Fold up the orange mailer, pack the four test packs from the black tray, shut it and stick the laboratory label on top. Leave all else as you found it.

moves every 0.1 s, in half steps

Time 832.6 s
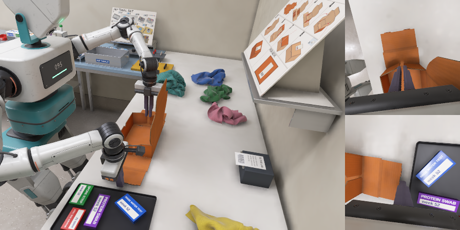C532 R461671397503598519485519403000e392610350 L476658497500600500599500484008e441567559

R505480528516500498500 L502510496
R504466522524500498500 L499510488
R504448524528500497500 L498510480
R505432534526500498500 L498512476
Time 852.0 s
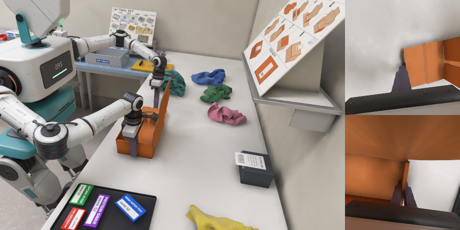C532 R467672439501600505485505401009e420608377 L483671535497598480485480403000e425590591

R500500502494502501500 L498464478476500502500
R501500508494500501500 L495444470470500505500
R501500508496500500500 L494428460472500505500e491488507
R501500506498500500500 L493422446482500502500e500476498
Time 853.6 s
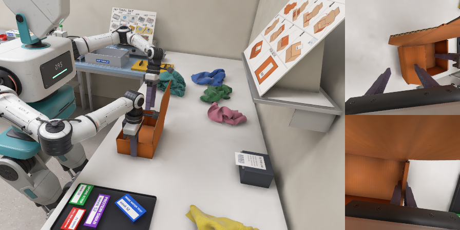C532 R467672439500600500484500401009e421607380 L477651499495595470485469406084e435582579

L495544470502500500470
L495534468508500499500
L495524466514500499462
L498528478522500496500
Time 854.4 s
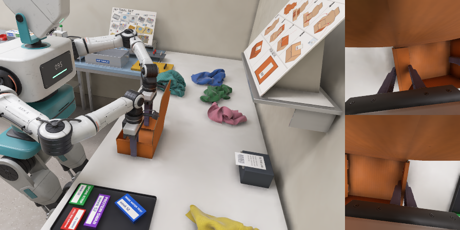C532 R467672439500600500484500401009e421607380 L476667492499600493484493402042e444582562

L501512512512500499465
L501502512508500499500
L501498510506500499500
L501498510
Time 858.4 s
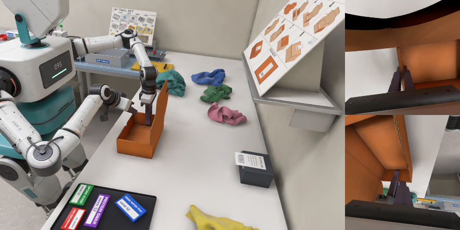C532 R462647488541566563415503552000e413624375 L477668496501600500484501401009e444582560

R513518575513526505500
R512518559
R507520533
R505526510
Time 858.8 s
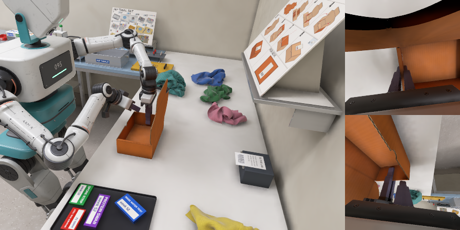C532 R463651498545565562419501559000e416629386 L477668496501600500484500401009e444582560

R504528502
R504526500
R504530500
R504532500 L498526500500500502503
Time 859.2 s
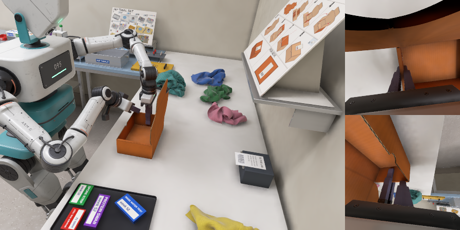C532 R463653498546563563419501558000e415631386 L477669496501600500484500401009e444582560

L498526500
R504530502496502504500
L498524500500498502500
hold
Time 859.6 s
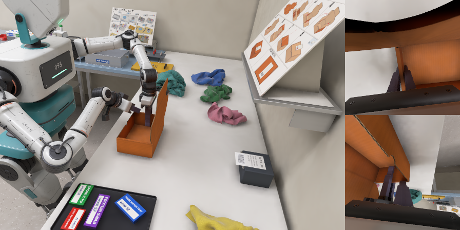C532 R464653499546562564419500559000e415632386 L477671496500600500484500401012e445583560

hold
hold
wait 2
R504512496
R503494488492500505500
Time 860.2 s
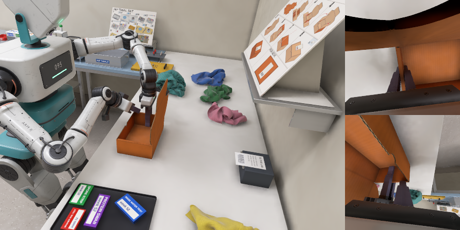C532 R464653498545563563419500559000e415632386 L477672496500600500484500401012e445583560

R500476458490494503500
R495466424486488501500e496446438
R494474412476476502500
R496488416464464503500 L500500500500500500510
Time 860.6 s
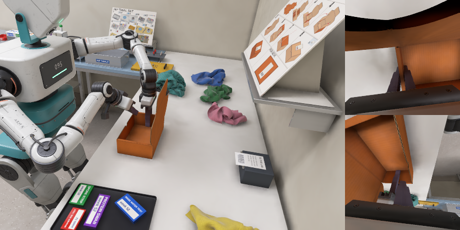C532 R463647483536573558412506547000e415622376 L477671496500600500484500401012e445583560

R499496424460456504500
R499498428460454504500
R499500428458456506500 L500498500
R499500430458456504500 L500492500
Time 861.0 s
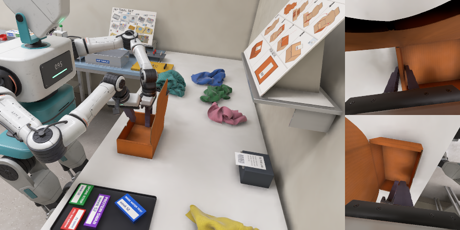C532 R462647467516589542401511513000e418608374 L477671496500600500484500401022e445583560

R499500430458456504500 L500466500
R497502428458456504500 L500440500e492466503
R497506428456460504500 L500422498
R497512430454464504500 L497418494
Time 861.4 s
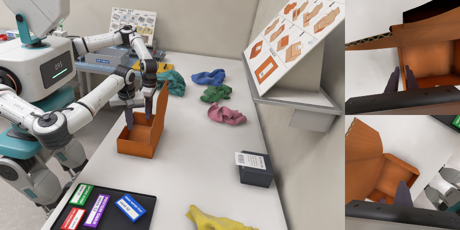C532 R461648451503599515403506478000e421599378 L477657495500600500484500401022e443577561

R498522436454478506500 L496444482
R497530448458490506500e515466529 L496480474
R497536470474496503500e508478517 L498512480
R499536490492500501500e502498504 L499530492
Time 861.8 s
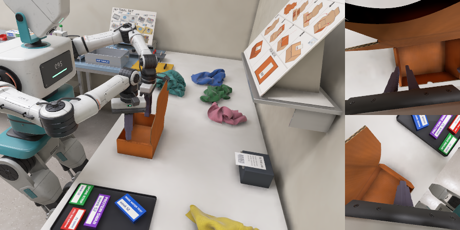C532 R460653442499600491405496470000e424593383 L476653491500600500484500401022e444574558

R500536500e500516500 L500536498e502512500
R500534500 L502536500e504512498
R500538500 L502538500
L502540500
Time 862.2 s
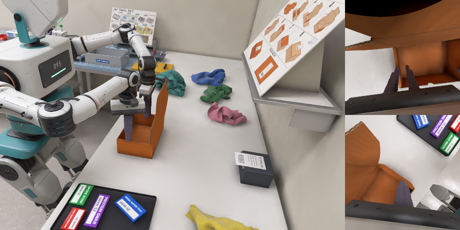C532 R460655442500600491404497471000e424594383 L476655491501600501484501401022e444574557

R500538500
hold
hold
hold
R502496496502500504500 L502512502
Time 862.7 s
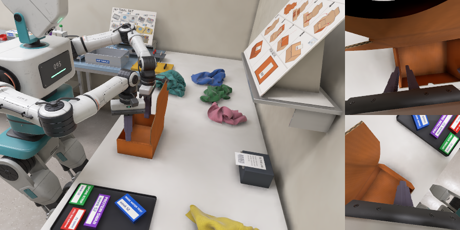C532 R460655442500600490404497471000e424594383 L476655491501600501484502401022e444574557

R504458483502498504500e493462487 L500484504
R512444453502492502500e480448464 L502464518
R513454422502486498500 L499450534498500498500
R517476404502482498500 L499460548
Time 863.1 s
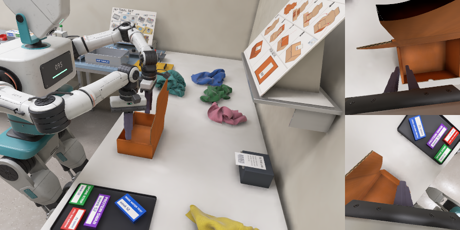C532 R462646432500600491406497465000e420587376 L476648495500600501484501401022e442572561

R520490400502480500540 L502474558
R520494400502478502540 L502480564
R518498400502476500540 L502480564502500498500
R518504400504476500540 L500482564
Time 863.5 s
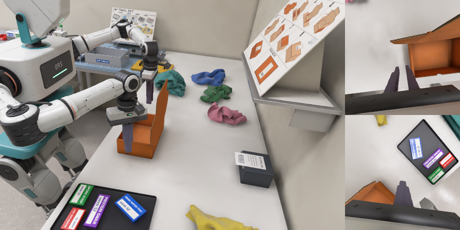C532 R466644410501600493414498450000e411587363 L477643508501600501484501401022e436571572

R521510402504474502540 L502482562
R523520403504474502540 L502482564e471496537
R523530407504474502540 L502482564
R522544412504476504540 L501484556
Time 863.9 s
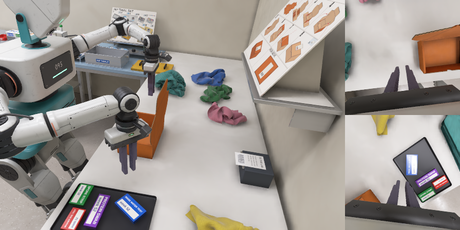C532 R470648389501600498425499434030e403590356 L477639522501600501484501401022e430571581

R520552418502480502540 L500488544
R517554428502486500526 L503494526
R515544442500490500500
R509526469500494500500
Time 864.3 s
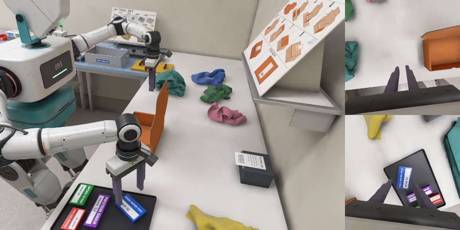C532 R473659373500600500433500426074e401595354 L478637529501600501484501401022e427572585

R503510492
hold
hold
hold
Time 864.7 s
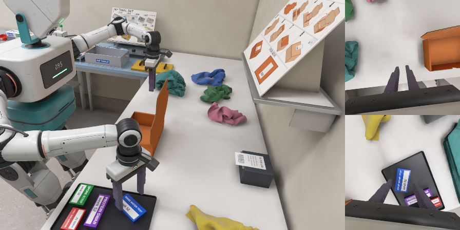C532 R474660372500600500434500425074e401595354 L478637528501600501484501401022e428572584

hold
hold
R502498502
hold
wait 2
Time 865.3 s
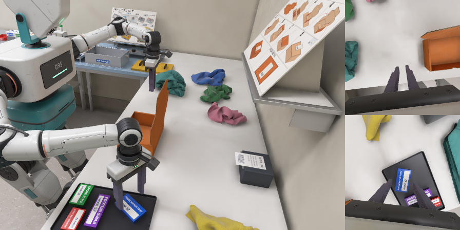C532 R474660372500600500434500425074e401595354 L478637528501600501484501401022e428572584

R498540500
R498574500
R498564498
R500532500500500500497
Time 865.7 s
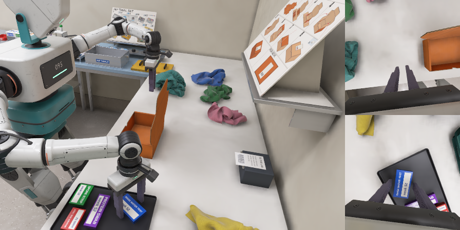C532 R474671372500600500434500425074e401599354 L478637528501600501484501401022e428572584

R500512500
R500506500500500500496
hold
R500500500500500500497
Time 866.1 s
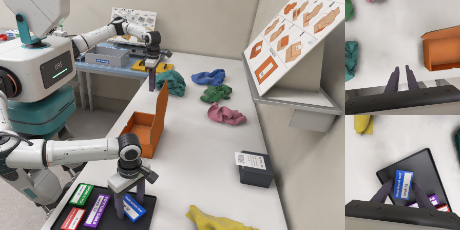C532 R474672372500600500434500425070e401600354 L478637528501600501484501401022e428572584

hold
R500500500500500500497
hold
R500500500500500500497
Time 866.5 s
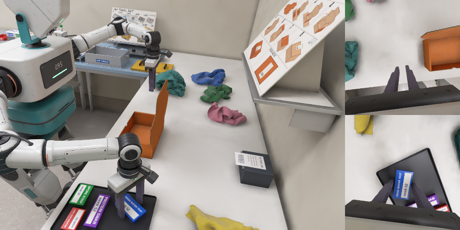C532 R474672372500600500434500425061e401600354 L478637528501600501484501401022e428572584

hold
R500500500500500500497
hold
R500500500500500500497
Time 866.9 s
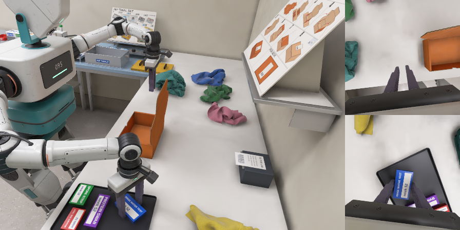C532 R474672372500600500434500425058e401600354 L478637528501600501484501401022e428572584

hold
R500500500500500500497
hold
R498494502
R497460514500498498500
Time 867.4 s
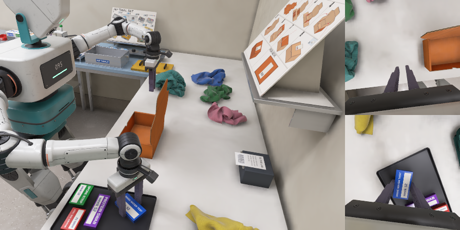C532 R473671373499600500434500425054e401600354 L478637528501600501484501401022e428572584

R493424531500496498500e500462496
R485418554498492498500e500460500
R479432572498488498500
R478444583498486498500
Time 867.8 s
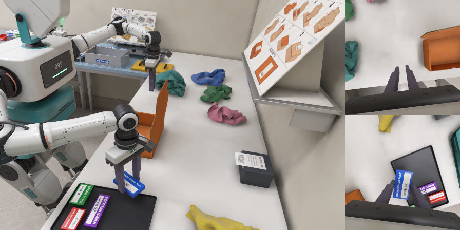C532 R470655385502600499439500421054e401593354 L478637528501600501484501401022e428571584

R476450589498484498500
R475454593500484498500
R475460595500484498500
R481468598500484500500
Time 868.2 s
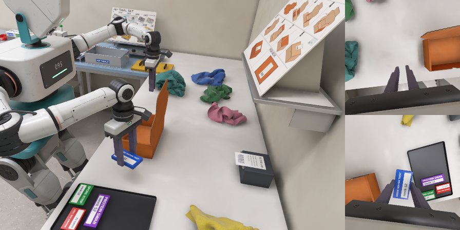C532 R466645406504600497449500414054e406589358 L478637528501600501484501401022e428571584

R486474600500484500500
R492482603500484500500
R496488605500484502500
R502494604500484502500
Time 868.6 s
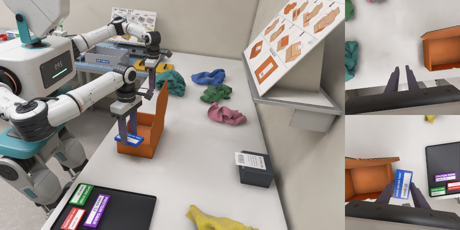C532 R464642426504600497459499409054e416587369 L478637528501600501484501401022e428571584

R508498604500484502500
R512504605502484502500
R516508605502484502500
R520512603502486502500
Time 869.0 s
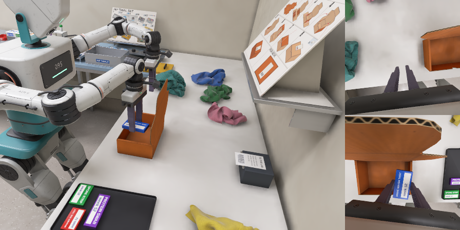C532 R468643451502600498471499404054e426586387 L478637528501600501484501401022e428571584

R522514602502486502500
R522518600502486502500
R524524598502488502500
R522542584502490500500
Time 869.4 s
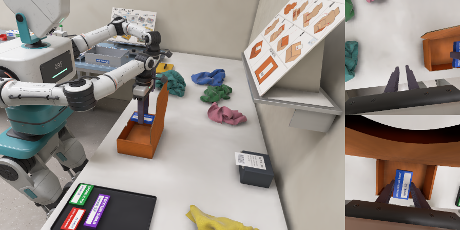C532 R473648473500600499480499402054e431588409 L478637528501600501484501401022e428571584

R518564565502492500500
R511586535
R505596512
R502584500
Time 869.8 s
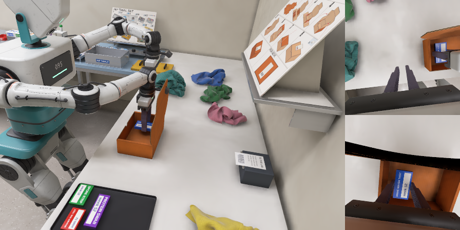C532 R475666479499600499483499401054e431596419 L478637528501600501484501401022e428571584

R500560498
R500534498
R500516498500498500515
R500506500
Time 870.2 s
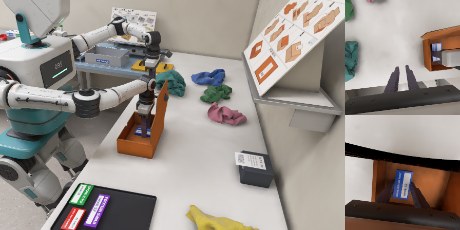C532 R475673479500600500484500401054e431601419 L478637528501600501484501401022e428571584

R500504500
hold
hold
R500504502
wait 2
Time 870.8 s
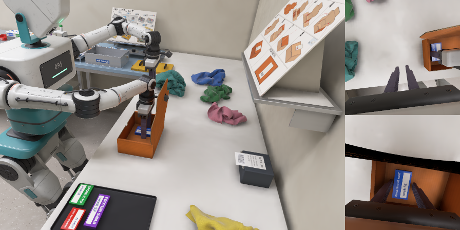C532 R475673479500600500484500401068e431601419 L478637528501600501484501401022e428572584

hold
R500460500
R500414500
R498392496500502500500
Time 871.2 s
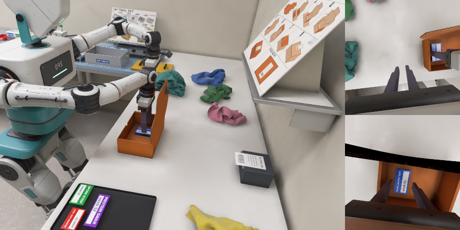C532 R475664479500600500484500401069e431596418 L478637528501600501484501401022e428572584

R493398489500504500500
R480422458500512498500 L500500500
R465448427500520498497
R457466410500528498500
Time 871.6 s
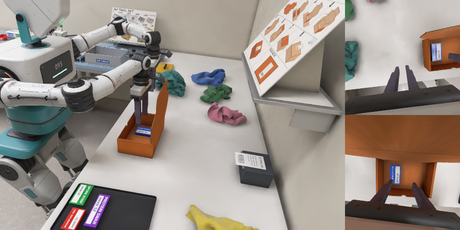C532 R470646468502600500473501404069e431587407 L478637528501600501484501401022e428572584

R455476406500532500500
R455482404500536500500
R456486402500540500500
R456490402500542502500
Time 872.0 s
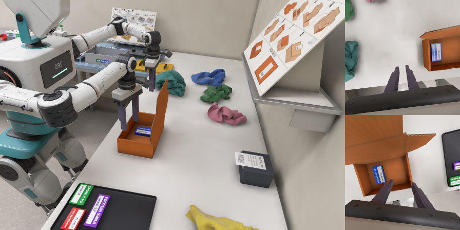C532 R460641448504600500448502415066e424586384 L478637528501600501484501401022e428572584

R456494402500544502500
R456498402500548502500e445498411
R458502402500550502500e440500415
R458506402500550502500e434506420
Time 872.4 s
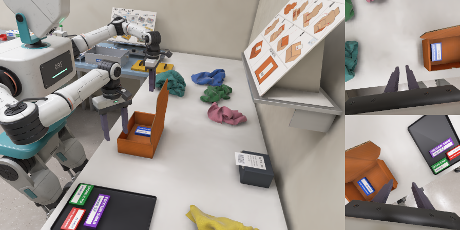C532 R450641427504600500421503439066e412586365 L478637528501600501484501401022e428572584

R458510402500552502500e426508423
R460518401500552504500
R461524403500550504500
R461532405500550504500
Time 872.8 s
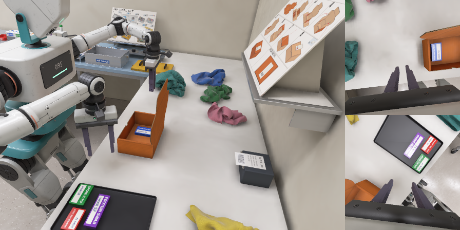C532 R441645406502600500404502473066e395589350 L478637528501600501484501401022e427572584

R463538409500548504500
R465546413500544502500
R466552417498538502500
R471552428498530502500
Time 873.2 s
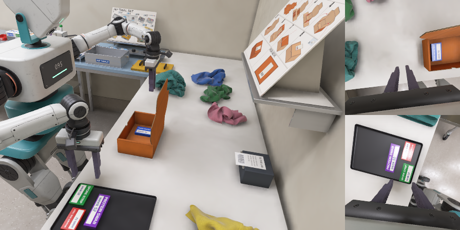C532 R433656387500600500400500505066e376593341 L478637528501600501484501401022e428572584

R478544444500520502500
R487526469500510502500
hold
hold
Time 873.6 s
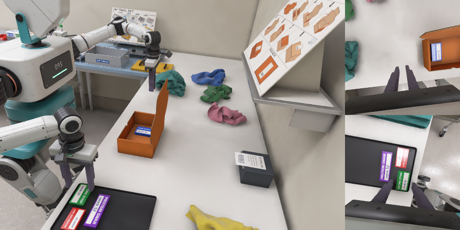C532 R431660382499600500401499512066e369595339 L478637529501600501484501401022e428572584

hold
R500530502500502500503
R498558504
R498550504
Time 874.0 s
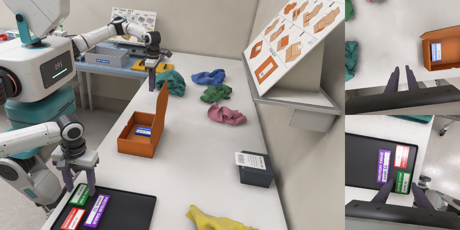C532 R430668382499600500401499513067e369596339 L478637528501600501484501401022e428572584

R500526502500500498497
R500512500500500498497
hold
hold
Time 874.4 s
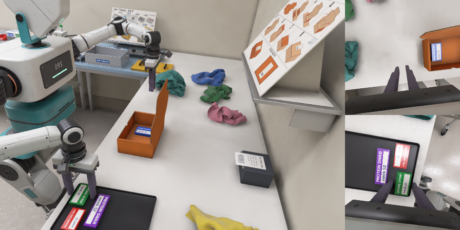C532 R430670382500600500401500513066e369597339 L478637528501600501484501401022e428572584

R500500500
R500500500500500500497
hold
hold
hold
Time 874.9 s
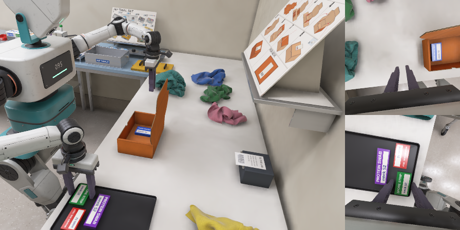C532 R430670382500600500401500513063e369597339 L478637528501600501484501401022e428572584

R500500500500500500497
hold
R500500500500500500497
hold
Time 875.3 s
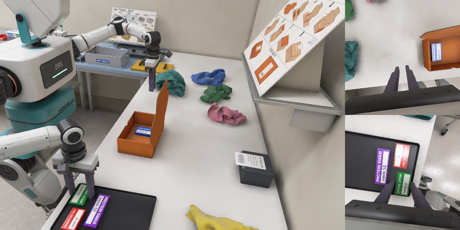C532 R430670382500600500401500513057e369597339 L478637528501600501484501401022e428572584

R500500500500500500497
hold
R500500500500500500497
hold
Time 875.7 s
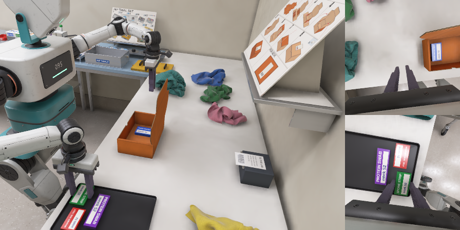C532 R430670382500600500401500513049e369597339 L478637528501600501484501401022e428572584

R500500500500500500497
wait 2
R507462513498494500500e516486502
R515426529494484501500e539478508
R527424548492474501500e566478518
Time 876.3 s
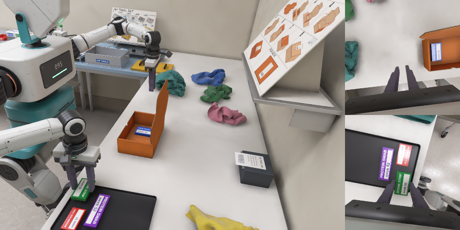C532 R432662385500600498400500507049e373595340 L478637528501600501484501401022e428571584

R534438563490466501500e585478532
R541448572488460501500
R542454576488456501500
R544458578490454503500
